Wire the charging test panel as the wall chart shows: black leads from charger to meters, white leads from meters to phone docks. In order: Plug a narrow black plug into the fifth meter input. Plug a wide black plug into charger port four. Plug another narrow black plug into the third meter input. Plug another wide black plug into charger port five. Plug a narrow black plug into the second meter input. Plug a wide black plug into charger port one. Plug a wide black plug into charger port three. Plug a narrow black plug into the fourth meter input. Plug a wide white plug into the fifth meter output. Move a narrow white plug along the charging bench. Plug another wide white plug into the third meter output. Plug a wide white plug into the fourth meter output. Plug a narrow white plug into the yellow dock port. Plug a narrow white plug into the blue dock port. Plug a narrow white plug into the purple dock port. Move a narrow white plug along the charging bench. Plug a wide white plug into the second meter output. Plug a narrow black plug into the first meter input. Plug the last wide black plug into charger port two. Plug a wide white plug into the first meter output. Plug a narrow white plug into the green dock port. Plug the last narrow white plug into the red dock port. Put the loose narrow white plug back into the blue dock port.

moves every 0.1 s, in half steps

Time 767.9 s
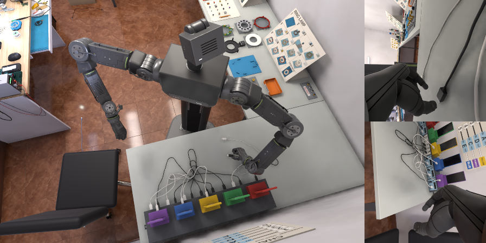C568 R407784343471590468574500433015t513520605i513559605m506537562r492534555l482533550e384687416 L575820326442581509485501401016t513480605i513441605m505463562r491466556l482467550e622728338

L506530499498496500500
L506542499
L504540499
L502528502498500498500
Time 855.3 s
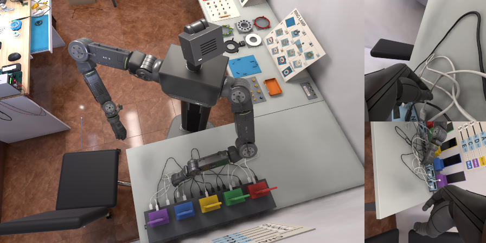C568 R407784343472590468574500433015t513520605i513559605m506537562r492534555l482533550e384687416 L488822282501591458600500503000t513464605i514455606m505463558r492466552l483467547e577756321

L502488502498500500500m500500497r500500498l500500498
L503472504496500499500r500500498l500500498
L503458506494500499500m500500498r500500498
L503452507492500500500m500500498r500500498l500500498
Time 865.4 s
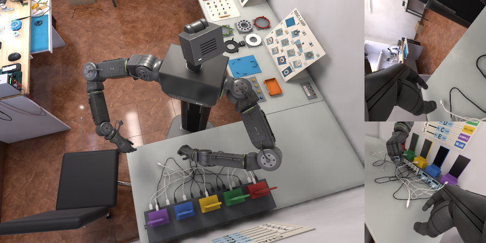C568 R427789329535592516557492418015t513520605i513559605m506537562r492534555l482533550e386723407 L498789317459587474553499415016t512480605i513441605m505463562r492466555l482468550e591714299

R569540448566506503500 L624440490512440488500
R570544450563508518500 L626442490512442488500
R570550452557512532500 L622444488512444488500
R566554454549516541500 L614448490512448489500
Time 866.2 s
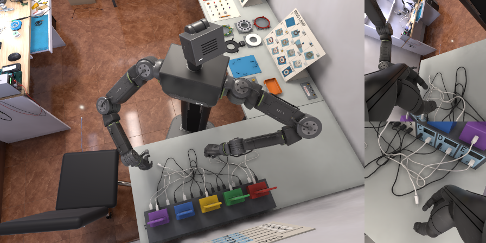C568 R449806314514579560529555422015t513520605i513559605m506537562r492534555l482533550e401741370 L533773313484594469590500456016t512480605i513441605m505463562r492466555l482468550e626702329

R547554470493532556500e544498424
R540548476487530549500e545502436
R531536484487522537500e537502452
R520524490489516525500e526500468
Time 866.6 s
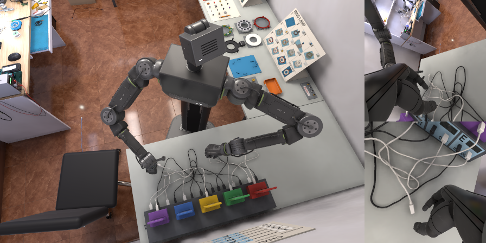C568 R456815309500583555498555417015t513520605i513559605m506537562r492534555l482533550e409741358 L534773313485594469590500457016t512480605i513441605m505463562r492466555l482468550e626702330

Re513500483
R502504500495504505500
hold
hold
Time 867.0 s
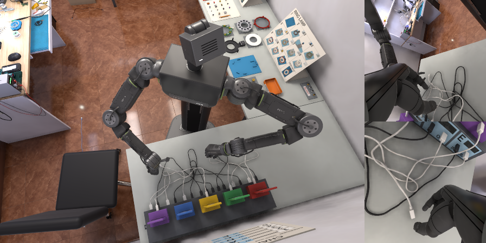C568 R457817308497585552492552415015t513520605i513559605m506537562r492534555l482533550e410741356 L534773313485594469590500457016t512480605i513441605m505463562r492466555l482468550e626702330

hold
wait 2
R499500504
L497500505
hold
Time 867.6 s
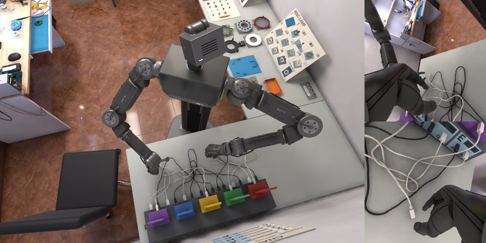C568 R457817308497585552492552415015t513520605i513559605m506537562r492534555l482533550e410741356 L533773313485594469590500457016t512480605i513441605m505463562r492466555l482468550e626702330

hold
hold
R500506498513494491500
R500514492525488483500
R501522485540480474500e543500457
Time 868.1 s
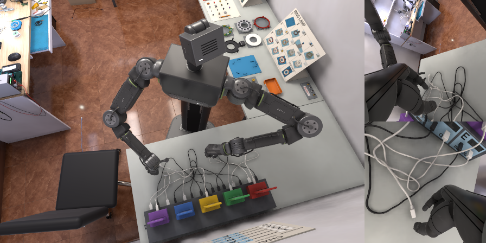C568 R457818308498583555494555417015t513520605i513559605m506537562r492534555l482533550e411741355 L533773313485594469590500457016t512480605i513441605m505463562r492466555l482468550e626702330

R505526483547478470500e560496441
R506524487542480474500e565492438
R506518491533486479500e559492448
R509514502518492488500
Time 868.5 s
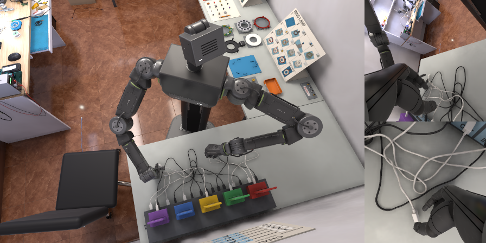C568 R458822306502566575514574434015t513520605i513559605m506537562r492534555l482533550e421740346 L533773313485594469590500457016t512480605i513441605m505463562r492466555l482468550e626702330

R510512510
R512514518
R510512518
R507510515
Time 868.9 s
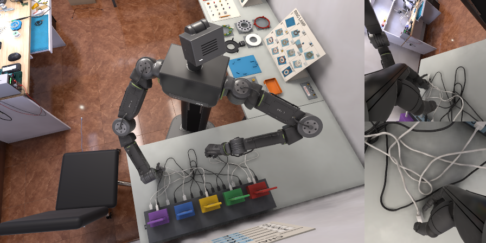C568 R460824308503562579518577439015t513520605i513559605m506537562r492534555l482533550e424741345 L533773313485594469590500457016t512480605i513441605m505463562r492466555l482468550e626702330

hold
hold
hold
Ri500503501
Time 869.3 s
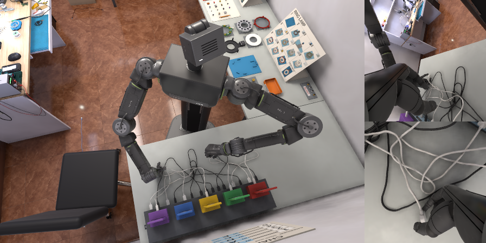C568 R461825309502562578518577439014t513520605i513557605m506537562r492534555l482533550e424741345 L533773313485594469590500457016t512480605i513441605m505463562r492466555l482468550e626702330

hold
Ri499503501
Rt500503500i499501501
R500500502t500506500i500497501
R500502500i500495500
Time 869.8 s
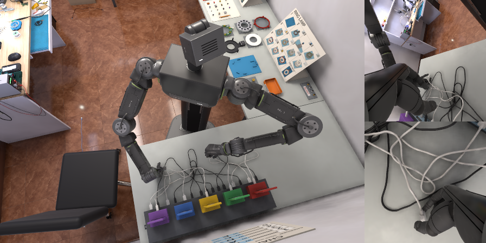C568 R461825308503562578518577439012t513522605i513556606m506537562r492534555l482533550e424741345 L533773313485594469590500457016t512480605i513441605m505463562r492466555l482468550e626702330

Rt500505500i501494500
Rt500505500i501493500
R500498500t500505500i501494500
Rt499505500i500493500
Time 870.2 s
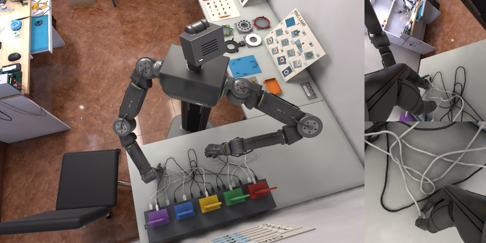C568 R461825308503562578518577439004t513527605i514550606m506537562r492534555l482533550e424742345 L533773313485594469590500457016t512480605i513441605m505463562r492466555l482468550e626702330

Rt500505498i500494498
Rt501510497i502490496m500500498r500500498l500500499
Rt502514495i503486494m500500497l500500498
Ri502487495r500500497l501500498
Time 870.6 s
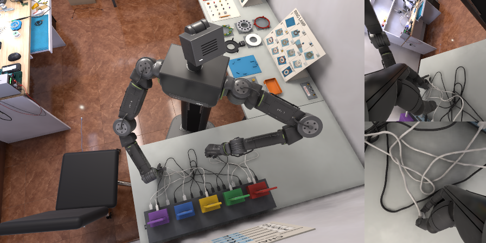C568 R461825308503562578518577439002t513528605i514548606m506537560r492534554l482533548e424742345 L533773313485594469590500457016t512480605i513441605m505463562r492466555l482468550e626702330

Rt502515495i502486495m500500497l501500498
Rm500500497r500500498l501500498
Rr500500498
hold
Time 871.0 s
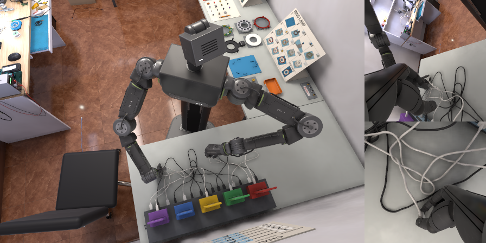C568 R461825308503562578518577439002t513528605i515548606m506537557r492534551l483533546e424742345 L533773313485594469590500457016t512480605i513441605m505463562r492466555l482468550e626702330

Rm500500497r500500498l500500498
R498496502
R502476502r499500498l500500498
R506450501498498500500e475464489
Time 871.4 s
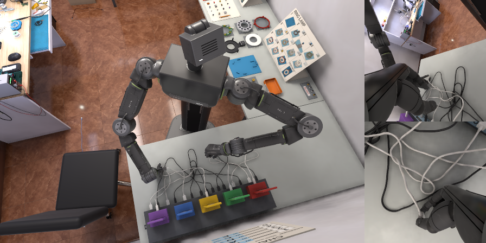C568 R461823308502562578518577439002t513528605i516549606m506537554r492533549l482533544e424741345 L533773313485594469590500457016t512480605i513441605m505463562r492466555l482468550e626702330

R514436499493488503500m500501499r500501498l500501499e470452481
R522436500483474509500e477442474
R533442500476458513500e486442470
R538446499468450514500e494446471
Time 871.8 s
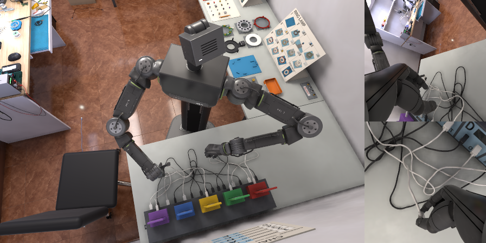C568 R465813307487570570524571434002t513528605i516549606m506538553r492534548l482534543e419732341 L533773313485594469590500457016t512480605i513441605m505463562r492466555l482468550e626702330

R544452497463444511500t503514495m500500499r499501499l500501499e501454473
R546454495461442510500
R547458489461442508500
R544462483460442506500
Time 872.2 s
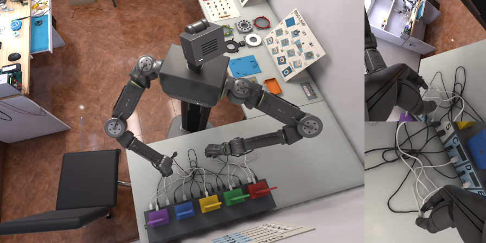C568 R471806305465580548541559431002t514528604i516549606m506538552r491535547l482535543e419725337 L533773313485594469590500457016t512480605i513441605m505463562r492466555l482468550e626702330

R540468478462444501500
R536474477461442497500
R531478473460442496500
R527482470460442492500
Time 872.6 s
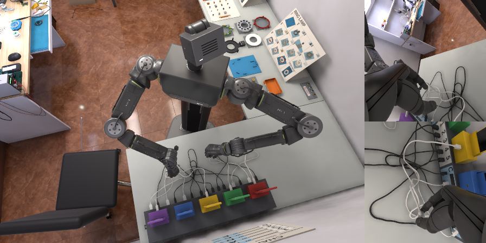C568 R478802299454588509567542438002t514528604i516549606m506538552r491535547l482535543e420722335 L533773313485594469590500457016t512480605i513441605m505463562r492466555l482468550e626702330

R524484465459444490500
R521486461461444487500t503514496i500485494r500501500
R523488459462442485500
R520490455464442483500
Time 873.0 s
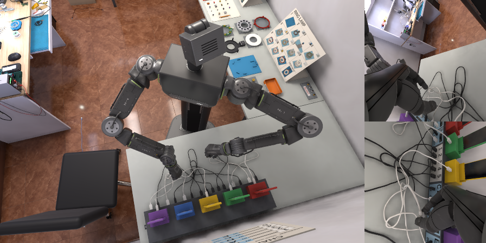C568 R483799291463589475587524457002t515528605i513548606m506538552r491536547l482535543e417721337 L533773313485594469590500457016t512480605i513441605m505463562r492466555l482468550e626702330

R518492456465442478500
R517492454467442476500
R517492452468442474500
R517494450470442471500
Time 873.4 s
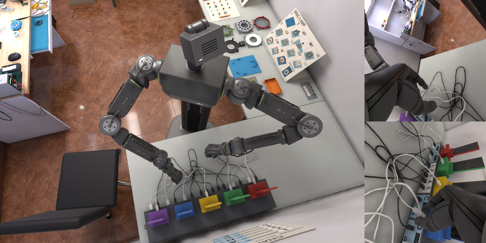C568 R486798283485586452598508483002t516528605i513548606m506538552r491536547l482535543e414720338 L533773313485594469590500457016t512480605i513441605m505463562r492466555l482468550e626702330

R515496450472446471500t499514495i502486495
R513500451476450470500
R513508451483462477500
R514516446488472482500e564508465
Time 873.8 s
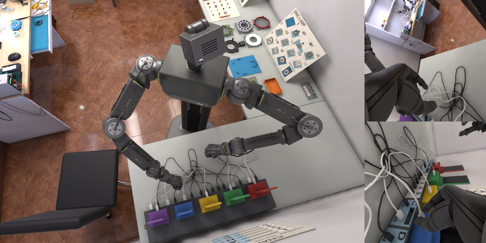C568 R490798273515578439599491513002t515529605i513549606m506538552r491536547l482535543e420716334 L533773313485594469590500457016t512480605i513441605m505463562r492466555l482468550e626702330

R514522446491480487500e564528475
R513524451494484491500e562540484
R508518466497490494500e547534491
Re526520497
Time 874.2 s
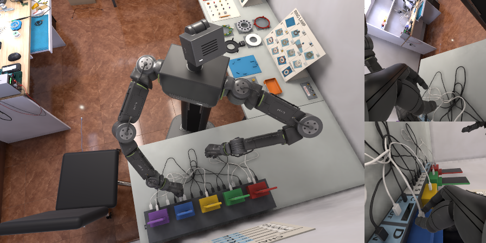C568 R493802264527574439596485524002t515529605i513549606m506538552r491536547l482535543e430721330 L533773313485594469590500457016t512480605i513441605m505463562r492466555l482468550e626702330

hold
hold
hold
Rt499513495i503485494
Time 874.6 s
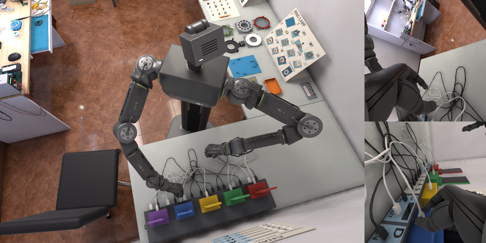C568 R493803264527574439596485524002t515529605i513549606m506538552r491536547l482535543e431722330 L533773313485594469590500457016t512480605i513441605m505463562r492466555l482468550e626702330

R500498502498500500500
R500500500497494507500
R502500498496488513500
R503500493495482517500e528488486
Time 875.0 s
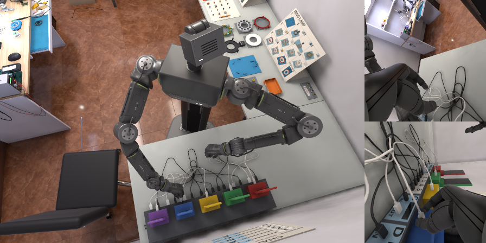C568 R493803263526575439595490528002t513528605i514548606m506538552r491536547l482535543e432721329 L533773313485594469590500457016t512480605i513441605m505463562r492466555l482468550e626702330

R505500493497482517500
R507500493496486513500e525500491
R507500493e520506496
R507500493e516512499
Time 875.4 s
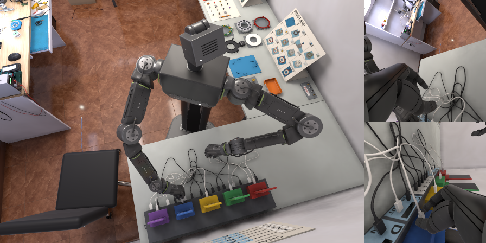C568 R494803262525575439594497535002t513528605i514548606m506538552r491536547l482535543e436721327 L533773313485594469590500457016t512480605i513441605m505463562r492466555l482468550e626702330

R505500493500500502500e515512501
R503500495
R503500495
R501498496
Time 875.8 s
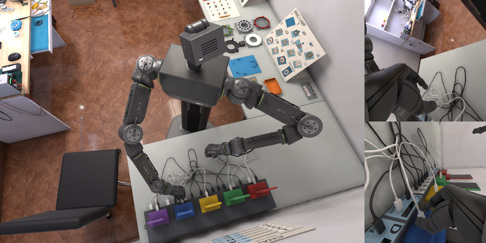C568 R495804261525576440593497535002t515528604i515548606m506538552r491536547l482535543e438722328 L533773314485594469590500457016t512480605i513441605m505463562r492466555l482468550e626702330

hold
hold
R496496501
R494496503e491504504
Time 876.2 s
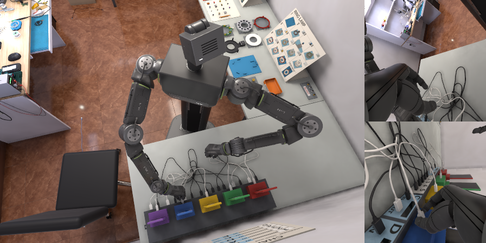C568 R495803261525576440593498535002t515528604i515549606m506538552r491536547l482535543e438722328 L533773313485594469590500457016t512480605i513441605m505463562r492466555l482468550e626702330

R491494506e483504507
R492494510
R490494510
R492494512
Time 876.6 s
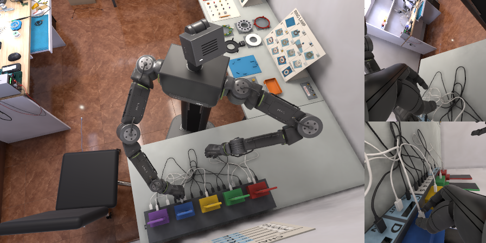C568 R494803262525576440594498535002t514528604i514549606m506538552r491536547l482535543e435722329 L533773313485594469590500457016t512480605i513441605m505463562r492466555l482468550e626702330

hold
R497496507
hold
hold
hold
